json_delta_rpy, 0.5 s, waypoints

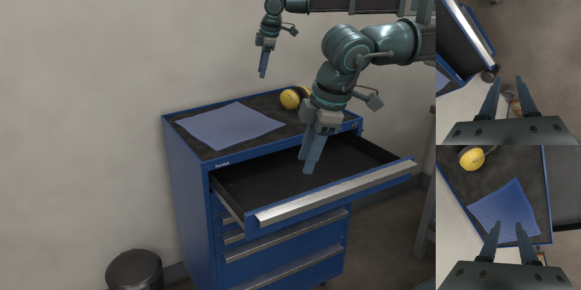R 535 -621 1186, 8 -24 -97, 41 89 -19, 32. L 772 -43 1186, 11 -23 -97, 38 91 -17, 32. Camera 1172 467 1568, -34 -82 -47, -91 41 -6

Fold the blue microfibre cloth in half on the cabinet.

{"right": {"position": {"x": 92.0, "y": -84.7, "z": 20.6}, "rotation": {"roll": -8.5, "pitch": -12.6, "yaw": -17.6}}, "left": {"position": {"x": -13.5, "y": -200.2, "z": 21.1}, "rotation": {"roll": -7.9, "pitch": -12.8, "yaw": -16.1}}}
